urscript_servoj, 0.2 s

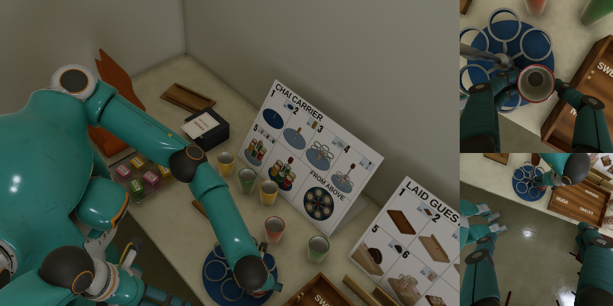R joints 0 121 34 141 -63 57 -96, 305 -206 1109, 33 26 -91, 90 -38 22, 126, tips 0 -75 146, 12 74 147, -12 74 147. L joints 82 0 -67 46 -128 98 45, 510 -24 819, 10 36 -93, 97 -26 0, 48, tips 0 34 145, 12 -32 147, -12 -31 147. Torso joints 482. Base. Camera 476 -507 1894, -6 64 -76, 99 11 1
servoj([0.0084, 2.1200, 0.5959, 2.4573, -1.0946, 0.9995, -1.6734]) # right
rq_move(0) # right
set_thumb([0.000, -0.075, 0.146]) # right
set_index([0.012, 0.074, 0.147]) # right
set_middle([-0.012, 0.074, 0.147]) # right
servoj([1.4264, 0.0081, -1.1683, 0.8030, -2.2259, 1.7186, 0.7785]) # left
rq_move(157) # left
set_thumb([0.000, 0.034, 0.145]) # left
set_index([0.012, -0.032, 0.147]) # left
set_middle([-0.012, -0.031, 0.147]) # left
set_torso([0.482])
set_base([0.000, 0.000, 0.0000])

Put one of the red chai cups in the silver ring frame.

servoj([0.0085, 2.1206, 0.5962, 2.4563, -1.0940, 0.9996, -1.6740]) # right
servoj([1.4259, 0.0064, -1.1692, 0.7975, -2.2256, 1.7146, 0.7763]) # left
rq_move(187) # left
set_thumb([0.000, 0.025, 0.144]) # left
set_index([0.012, -0.025, 0.146]) # left
set_middle([-0.012, -0.025, 0.146]) # left
